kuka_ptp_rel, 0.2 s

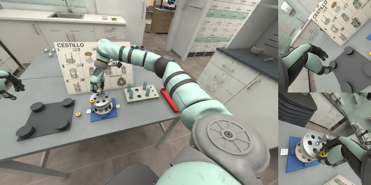R joints 85 50 -66 70 155 -101 -48, 542 -137 116, 0 0 -100, -43 90 0, 17, tips 13 24 105, 20 54 105, 6 54 105. L joints 118 63 -102 98 103 -56 61, 587 134 202, 0 0 -100, -94 34 0, 29, tips 12 -19 104, 20 -61 105, 5 -61 105. Torso joints 221. Base. Camera 142 -52 495, 52 -47 -71, -60 -79 9

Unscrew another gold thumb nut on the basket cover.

R: PTP_REL {A1 -2.09, A2 7.09, A3 -0.10, A4 12.22, A5 -12.60, A6 19.20, A7 14.44}
R: GRIP(18.6)
R: SET_thumb({thumb_x 0.0, thumb_y -1.7, thumb_z 0.1})
R: SET_index({index_x 0.4, index_y 2.0, index_z 0.1})
R: SET_middle({middle_x 0.0, middle_y 1.1, middle_z 0.1})
L: PTP_REL {A1 0.02, A2 0.07, A3 -0.01, A4 0.09, A5 -0.03, A6 0.00, A7 0.04}
L: GRIP(29.6)
